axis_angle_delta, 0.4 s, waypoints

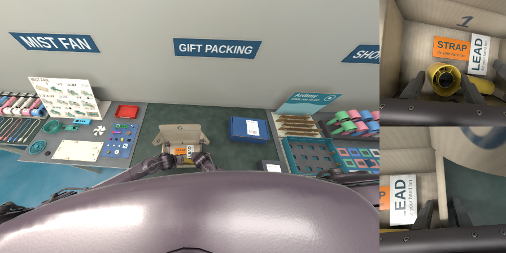R 366 -105 826, 44 -12 -89, -8 -99 9, 36. L 341 52 848, 31 -18 -93, -5 -98 17, 64. Base. Head -6 60. Camera 115 -7 1640, 49 -5 -87, -10 -99 0

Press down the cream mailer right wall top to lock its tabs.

right position: 0.0 -0.1 -1.3; rotation: -0.49 -0.87 -0.08 1.9
left position: -0.6 1.0 2.3; rotation: 0.31 0.94 -0.12 0.2
base: 0.0 0.0 0.0
head: 0.1 0.0
